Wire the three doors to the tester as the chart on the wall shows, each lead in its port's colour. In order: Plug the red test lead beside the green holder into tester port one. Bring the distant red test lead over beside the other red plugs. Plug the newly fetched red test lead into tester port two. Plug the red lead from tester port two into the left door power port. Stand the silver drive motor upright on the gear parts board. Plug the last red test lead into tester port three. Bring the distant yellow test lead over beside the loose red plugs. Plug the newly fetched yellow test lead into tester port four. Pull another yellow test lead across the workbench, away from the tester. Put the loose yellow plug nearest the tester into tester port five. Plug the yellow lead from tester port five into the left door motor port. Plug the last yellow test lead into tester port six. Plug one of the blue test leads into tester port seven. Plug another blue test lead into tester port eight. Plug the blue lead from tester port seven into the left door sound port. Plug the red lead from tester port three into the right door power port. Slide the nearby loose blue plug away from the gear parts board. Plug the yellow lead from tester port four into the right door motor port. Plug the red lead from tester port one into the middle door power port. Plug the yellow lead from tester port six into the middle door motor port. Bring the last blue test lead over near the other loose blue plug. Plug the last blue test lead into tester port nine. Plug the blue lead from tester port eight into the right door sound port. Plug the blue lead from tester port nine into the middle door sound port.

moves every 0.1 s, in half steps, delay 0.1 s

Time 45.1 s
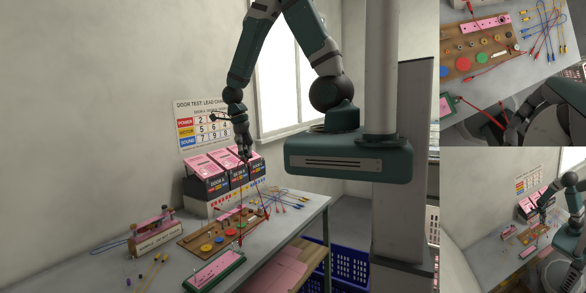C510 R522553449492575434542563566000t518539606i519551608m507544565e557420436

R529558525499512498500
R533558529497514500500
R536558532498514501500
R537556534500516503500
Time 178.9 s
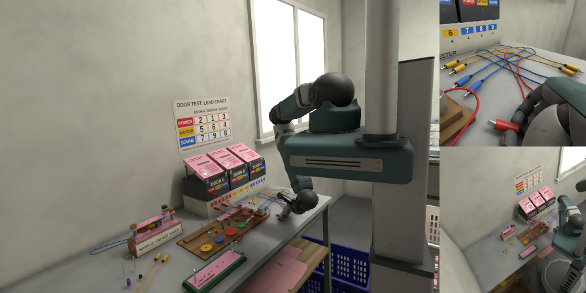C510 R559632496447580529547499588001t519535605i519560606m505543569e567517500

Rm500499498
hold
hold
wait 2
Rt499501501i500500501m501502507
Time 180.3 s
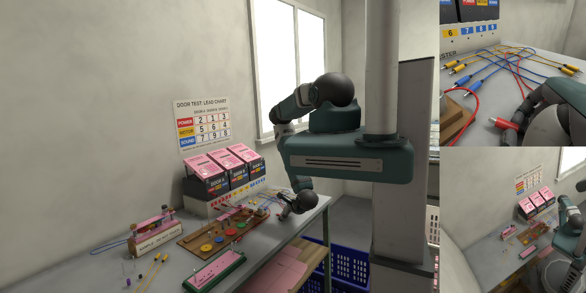C510 R559632496447580529547499588000t519537605i519559606m506544566e567517500

R500504500m500501498
R500500506
R501494513499500498500
R502494530
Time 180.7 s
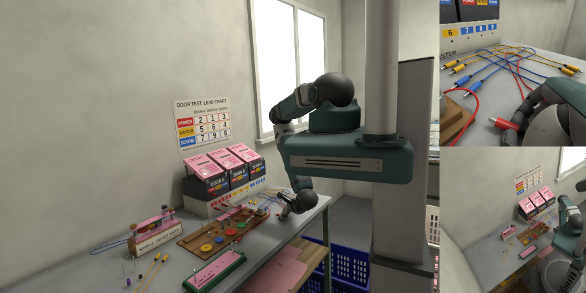C510 R559631498448580529547499588000t519537605i519559606m506545564e568516500

R503496540499502498500t499504498i500496499m500501499
R498498544499500498500t499502499i500498500
R491500542
R488502537500498500500
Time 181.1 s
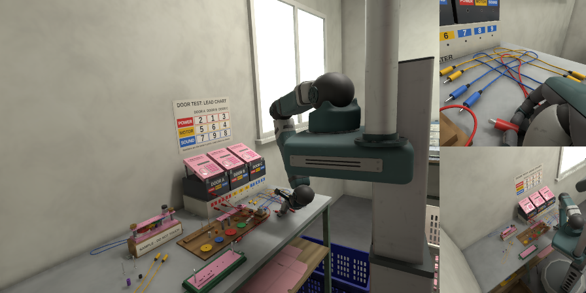C510 R558631507448581528547499588001t518536605i518559607m506546563e568511501

R488502532500498500500t500503499m500499501
R489506520500496500500
R489508512
R494506505
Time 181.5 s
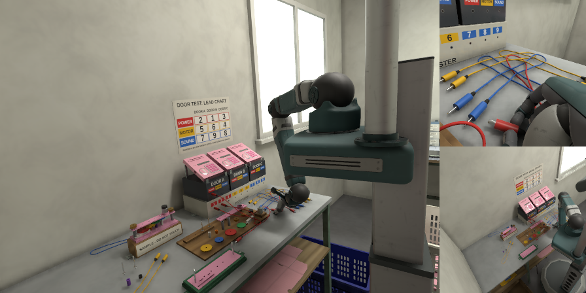C510 R556632510448581528546499589000t518537605i518559607m506545564e567509501

Rt500504499i501497499
Rt500505498i501496499m500500499
Rt500506498i501495499
Rt500504498i500496499
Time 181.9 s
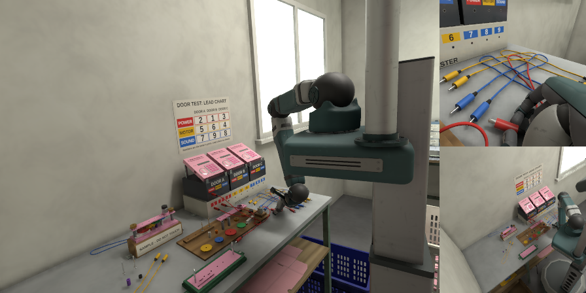C510 R556632510448581527546499589000t519537605i519559607m506545563e567509501

Rt500501500i500499500m500500501
Rt500499500i500501500m500500501
Rt500498500i500503500
hold
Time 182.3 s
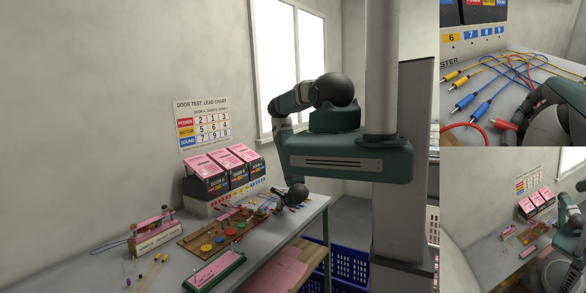C510 R556632511448581527546499589002t519536605i519560606m506545564e567509501

hold
hold
Rt499498501
hold
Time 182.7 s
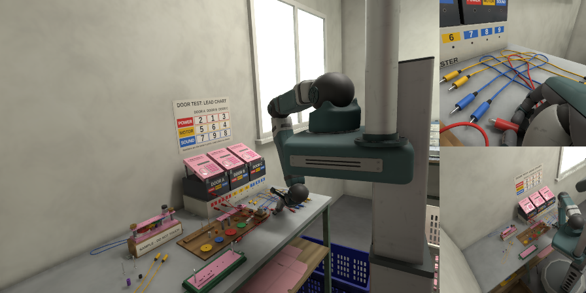C510 R556632511448581527545499589002t519535605i519561606m506545564e567509501

Ri499502501
Rt499498501i499502502
hold
hold
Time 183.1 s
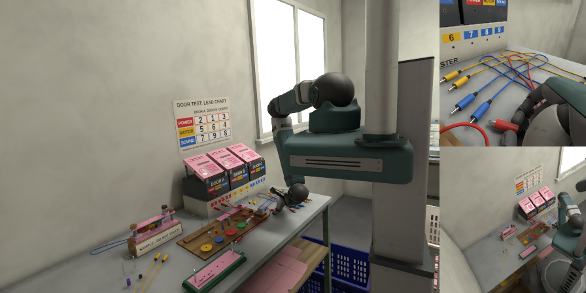C510 R556632511448581527545499589003t519534605i518561606m506545564e567509501

Rt499498501
Rt498498502i499503503m500499503
Rt499503502i500498502m500499511
Ri500497502
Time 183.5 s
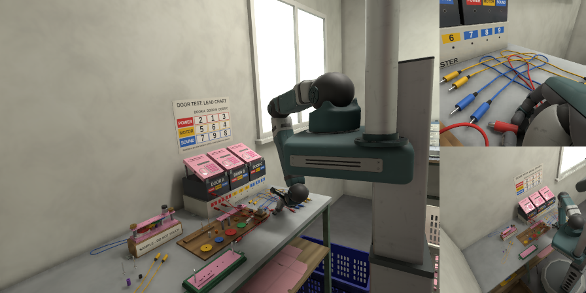C510 R556632511448581528546499589002t519535606i518560607m506543571e567509501

Ri500496501
Rt499499500i500499500
Rt499502499i500498499m500500499
Rt500504498i501496498m500500497
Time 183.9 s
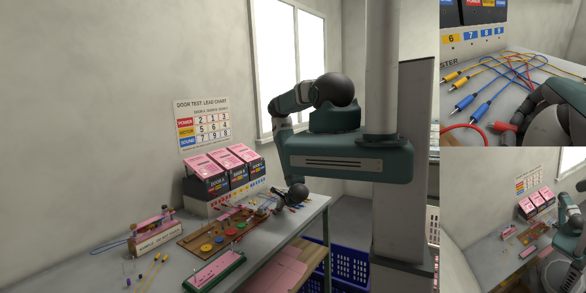C510 R556632511448581528546499589001t519535606i518559607m506543574e567509501

Rt500505498i501495498m500500497
Rm500500497
Rt499504498m500500497
Rm500500497
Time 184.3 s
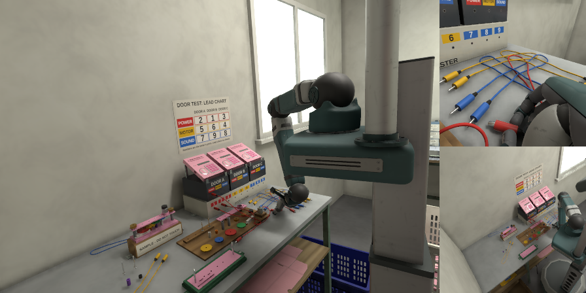C510 R556632511448581527546499589000t519536605i519558607m506543569e567509501

hold
Rm500500497
hold
Rt500510495i501491496m500500497
Rt501517490i503485491m500501498
R500498500t501519489i503483490m500501498
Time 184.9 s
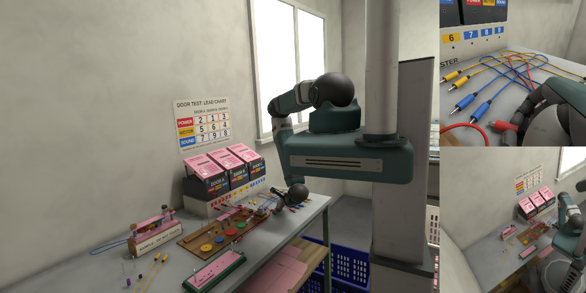C510 R556632511448581527545499589000t519536605i519558606m506544565e567509501

R502488499
R500472500t502519488i504482489m500501499
R500460500t501516490i503485491m500501498
R497456503498500501500t500512493i502489494m500501498
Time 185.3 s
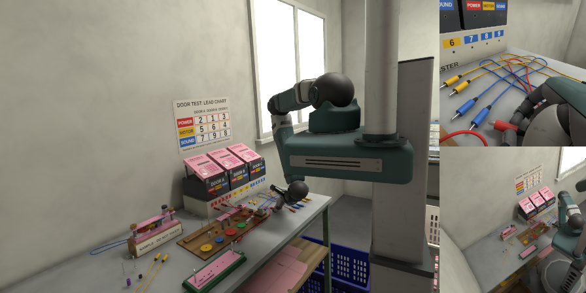C510 R556626511448581527546499589000t519537606i518558607m506545563e567504501

R492456507494504505500t500508495i502492496
R479456521485512516500
R460456540471522528500
R439464548465526530500t500510495i501491495m500500501
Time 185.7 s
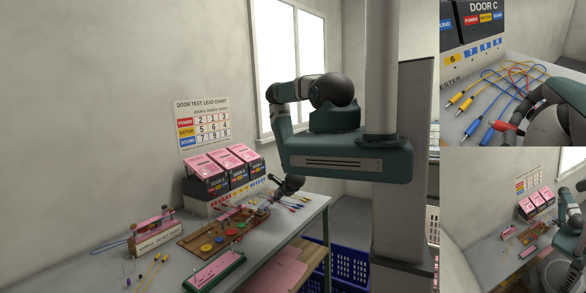C510 R551618515441577523552514584000t519537606i519558607m506546562e564490500

R422478541466520527500t500512493i501489494
R411488535469516522500t501514492i502487492
R406492529469516519500t502516490i503485491
R406496508469516516500t502518489i504484490
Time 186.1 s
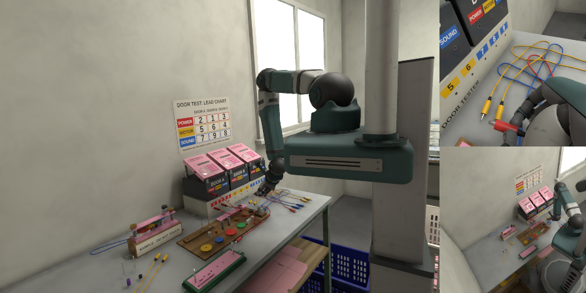C510 R533614523431570515558543569000t519537606i518558607m506546563e553479495

R405500479466518513500t502519487i504482488
R413506470469516511500
R428512481477512507500
R446518499487506503500t502520487i504481488
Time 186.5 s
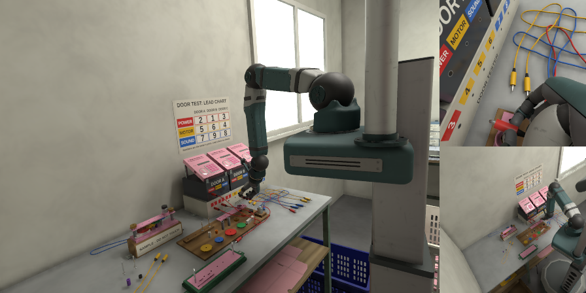C510 R514616518426567509561561550000t519537606i518558607m506546563e542476489

R465520515
R479514516t502518489i504483489
Rt501515491i503486491m500500499
R498500501t500510494i502489494m500500498
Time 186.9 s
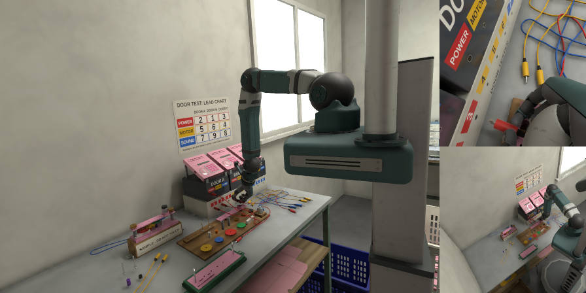C510 R510618521426567508561562550000t519537606i518558608m506546563e539479488

Rt500509495i502490495m500500499
hold
R498502504499498498500m500500501
R497504505497496497500
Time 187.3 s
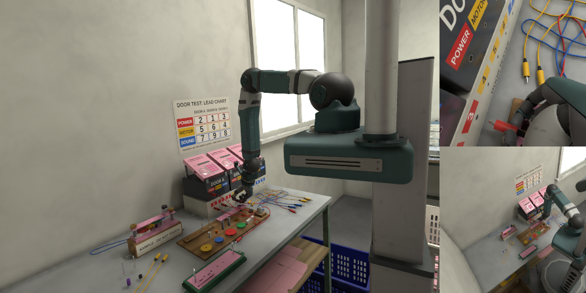C510 R510618521427567507561561550000t518537606i518558608m506546562e539480488

R494508511496492493500
R491512514495488491500
R489512515495488491500
R491510514496492493500
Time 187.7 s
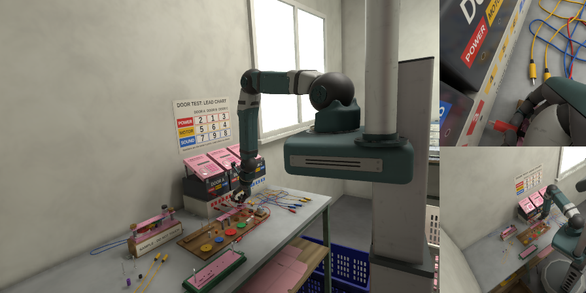C510 R508621524430572499561560553000t518537606i518558608m506546562e539481488

R494508511497496497500
R494504508
R494502508
R494502505504500502500
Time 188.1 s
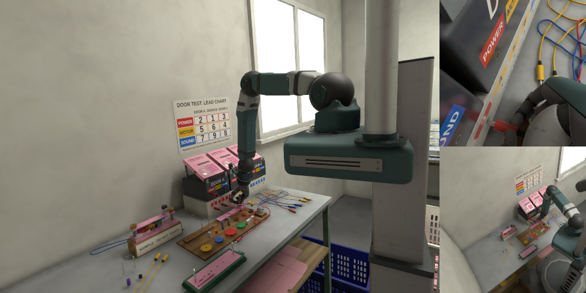C510 R507622525431572498561559553000t518537606i518558608m506546562e539483489

R494502505505500503500
R494502505507500505500
R495502507507500505500t501512493i502488493
Rt502514492i503486492
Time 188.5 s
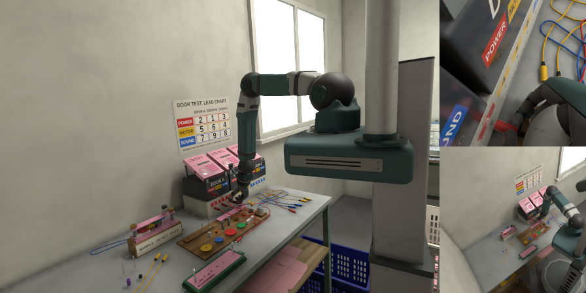C510 R506622526429570501559559555000t518537606i518558608m506546562e538484489

R495500504t502516491i503485491
Rt503518489i504483489
Rt503520487i504481487
Ri504480487
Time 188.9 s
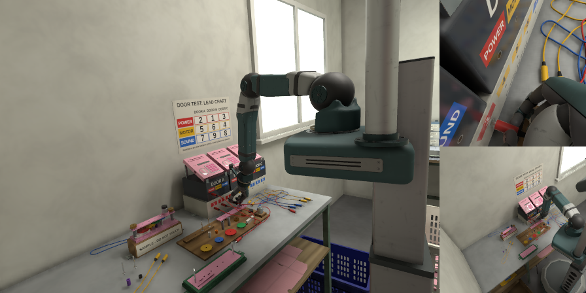C510 R506622526429570501559559555000t518537606i518558608m506546562e538484489

R495498507499500498500
R492498509497500497500
R491498511499500498500
R488498511504500502500
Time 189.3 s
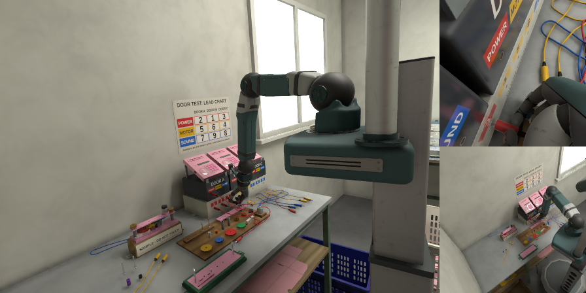C510 R506622526429571500560559555000t517538606i518558608m506546562e538484489

R488500511505500503500
R486502512507500505500
R489502512507500505500
R489500512507498505500
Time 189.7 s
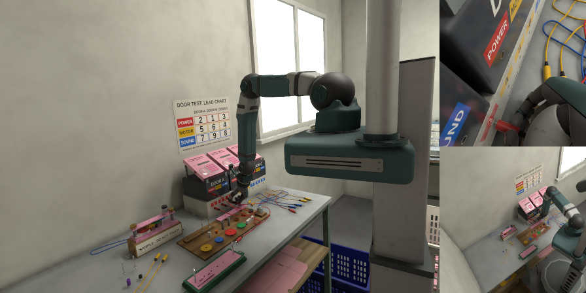C510 R505623527427569504558558557000t517538606i518558608m506546562e538485489

R491500511504498502500
hold
hold
R492500509
R495500507
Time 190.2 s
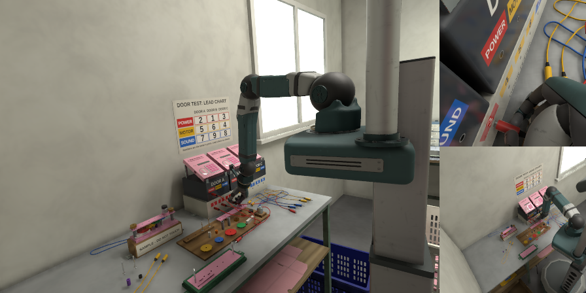C510 R505623527427568504557558558000t517538606i518558608m506546562e538486489

R497500505
R497500503
hold
R497500503500500500500
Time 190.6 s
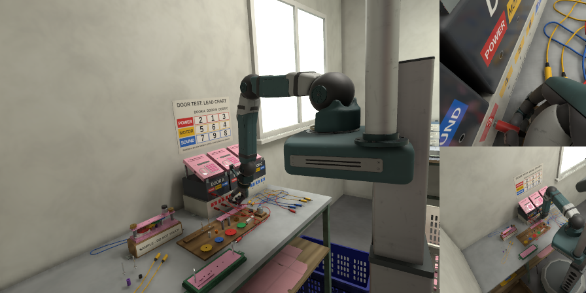C510 R506623527427568504557558558000t517538606i519558608m506546562e538485489

hold
hold
R498496501484500490500
R498490501471502482500
R497490503477502486500
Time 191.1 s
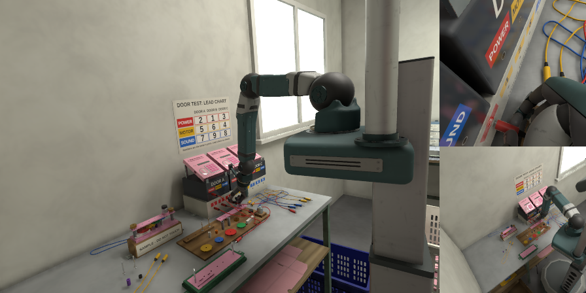C510 R506622526432573496562560550000t517538606i519558608m506546562e538483489

R495494504
R494498505500500500500
R492502507505500503500
R492504509507500505500
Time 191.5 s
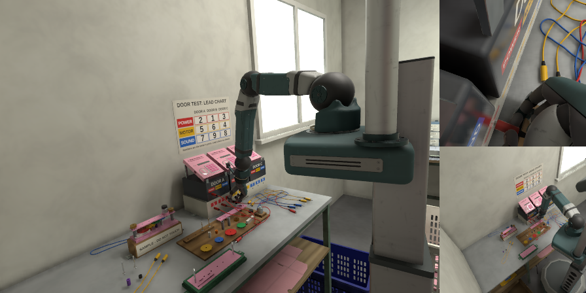C510 R505622526432574495562560550000t517538606i518558608m506546562e538483488

R494504511510498505500
R495502510510498505500
R495500507510500505500
R494500505508500506500
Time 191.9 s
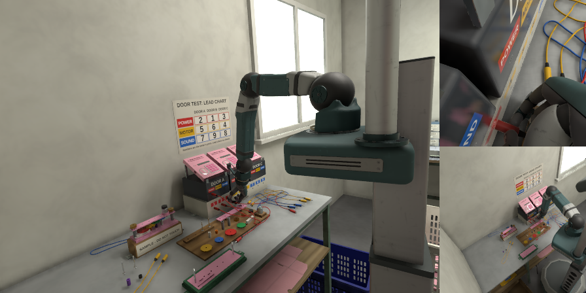C510 R505622527430571500560559554000t517538606i518558608m506546562e538484489

R493500504507500505500
R494500505501500502500
R494500505496500498500
Rt505520487i505480485
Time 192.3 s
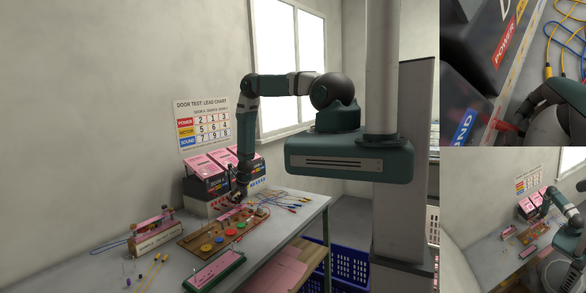C510 R505622527429571500560559554000t517538606i518558608m506546562e538484489

hold
hold
R497500505t502511495i502489494
R498500504t499500500i500499500
R500500500t500498500i500502500
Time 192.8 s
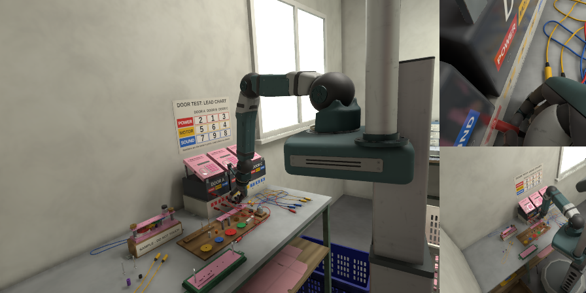C510 R505622527430571500560559554000t517537606i518558608m506546562e538484489

R502500499500500500500t500495501i499504500
Rt500492500i499507500m500499503
Rt500492500i499507499m500498507
Rt501496500i500504500m500498507
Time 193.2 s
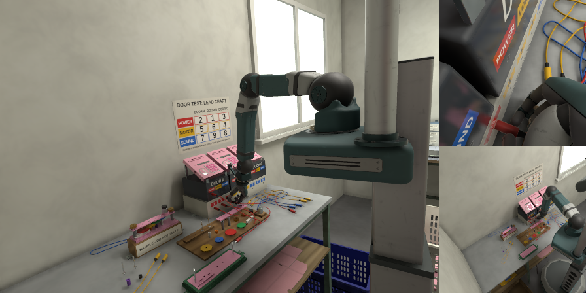C510 R505622527430571500560559554010t517530607i517565608m506544565e538484489

Ri500501500m500499507
R502498499t501504500i501496500m500500506
R511490498500502500500t500503499i500497499m500500504
R524482495500504500500t500503500i500496500
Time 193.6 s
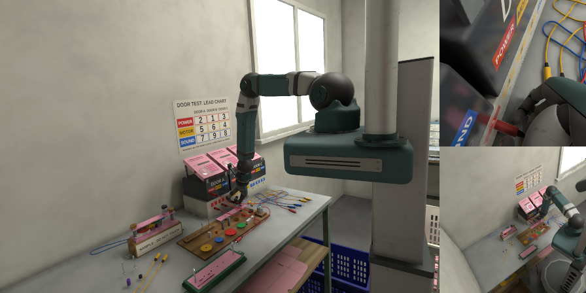C510 R506621527430571500560559554008t518531607i518564608m506543573e539483489

R534474487500506500500t500501499i500499499
R538470480500506500500t500501500i500499500
R540472476t500500499i500498499
R539472471502502499500t500500501i500499500
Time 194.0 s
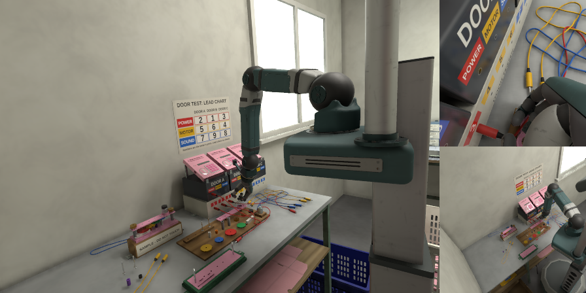C510 R515615523430571503562559552005t518532606i518562607m506543574e542476489

R531468468504496499500t500501500i500498500
R524464466507490499500t500500501i500500501
R518462463509486498500
R515462463510484496500
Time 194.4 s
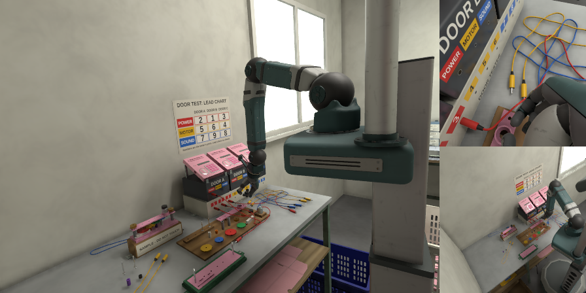C510 R520607515430572502559555559005t518532607i518561608m506543574e545468487

R513462463510482496500
R513460463512482495500
R511460461513482497500
R509462458511482498500
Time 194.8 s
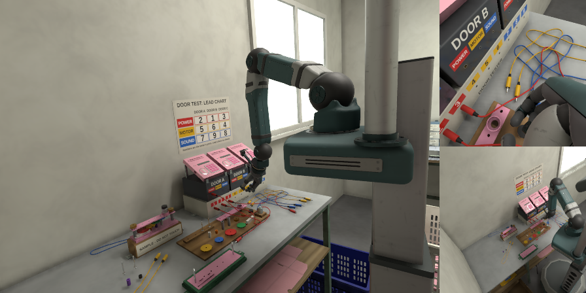C510 R523599507432573499551548571005t518532607i518561608m506543574e546461484

R491468450510476496500
R469474440509470495500
R443478420509460495500
R427480404510452496500
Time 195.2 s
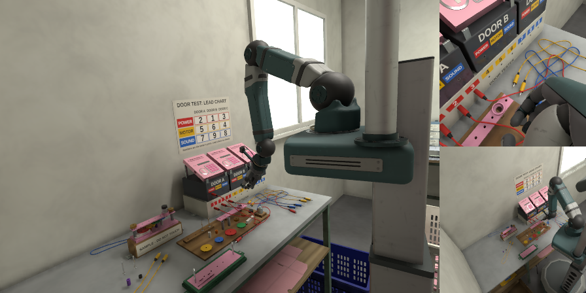C510 R516594493436576489534541585005t518532607i518561608m506543574e541456478

R418484397510448496500
R415486394510446496500
R414490392511446498500
R413496390511444498500
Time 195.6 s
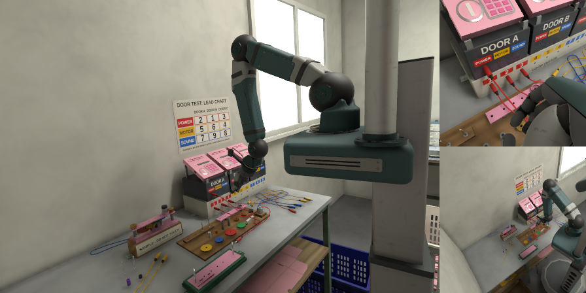C510 R502591474445579474504534594005t518532607i518561608m506543574e528454464

R413500388511444498500
R413500388511446501500
R413500388511446501500
R413500388513446502500
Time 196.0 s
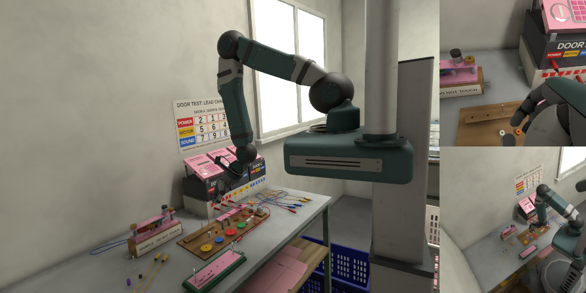C510 R483591449460583461463524590005t518532607i518561608m506543574e517454448

R413498388513448502500
R413500388511450504500
R413500388511452504500
R414500386512454505500
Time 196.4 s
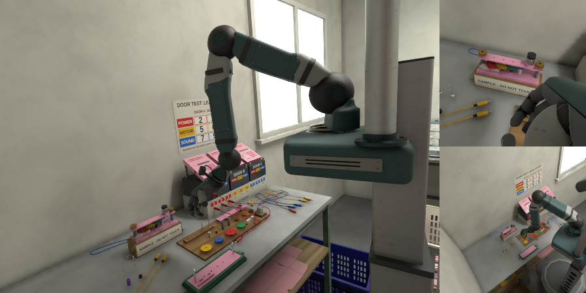C510 R468591430472586458436516575005t518532607i518561608m506543574e511455431

R416508388512456505500
R418522391512460505500
R422544398510464505500
R430566407510468505500
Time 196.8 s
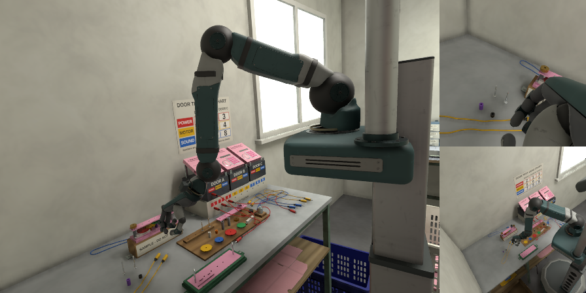C510 R450598406483589459415508552005t518532607i518561608m506543574e506462417

R436586415508472506500
R441594424508476506500
R447596430508478506500
R453588437507480505500
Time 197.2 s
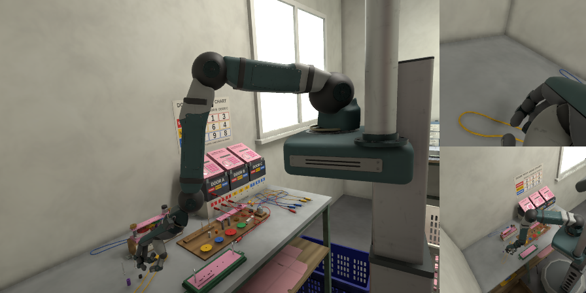C510 R440615392486591461408502538005t518532607i518561608m506543574e499483407

R465568454504486505500
R477544470503492503500
R488520486501496504500
hold
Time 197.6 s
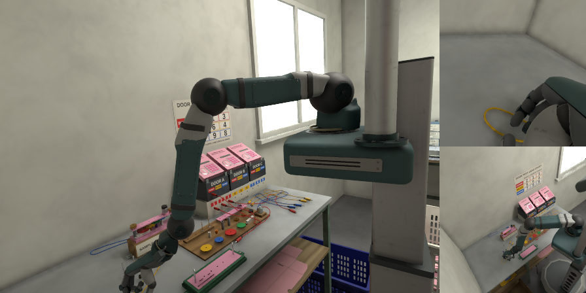C510 R435625385487592463405499531005t518532607i518561608m506543574e498495403

R498500501
hold
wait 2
R491506489500498500500
R480514480500496503500
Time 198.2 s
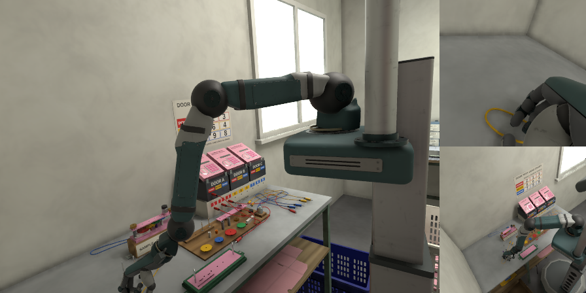C510 R434625385487592463405499531005t518532607i518561608m506543574e498496403

R474524473500496503500
R475528474498496504500
R483526483
R495522494
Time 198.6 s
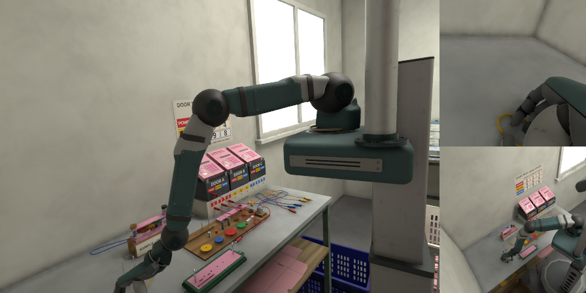C510 R429630379486591462404497528005t518532607i518561608m506543574e499504401

R500514500
R501510502
hold
Rt499499501
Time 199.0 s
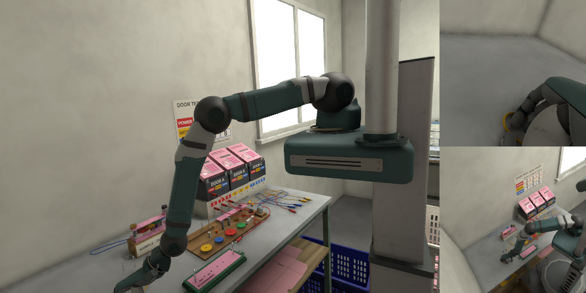C510 R428632379485591462404496528005t519533605i518561608m506543574e499506401

hold
Rt498499501
Rt499504501i501495500
hold
Ri500495500
Rt499502501i500495500
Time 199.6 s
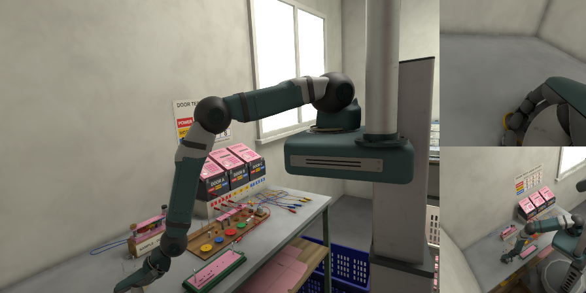C510 R428632379485591462404496528000t519536605i519557608m506543574e499506401

Ri500495500
Rt499501501i501495500
Rt499502501
Rt499502501i501496499
